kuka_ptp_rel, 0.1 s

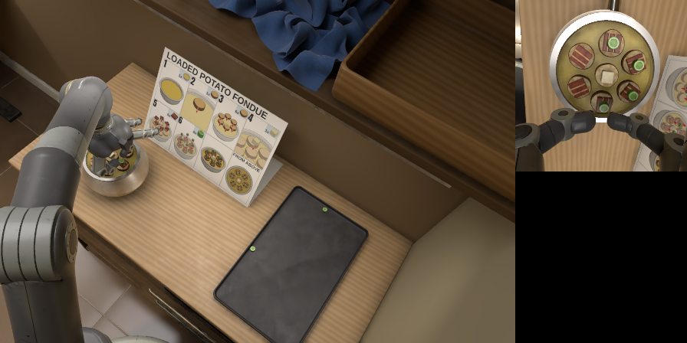R joints -52 30 6 87 -26 71 19, 411 503 935, 7 3 -100, 93 37 8, 13, tips 0 -19 157, 30 120 161, 0 17 161, -30 120 161. Torso joints 647. Base. Camera 285 -141 1923, 36 35 -87, 79 -61 8

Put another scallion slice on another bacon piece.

PTP_REL {A1 0.37, A2 -3.47, A3 0.19, A4 3.83, A5 0.46, A6 -0.46, A7 0.02}
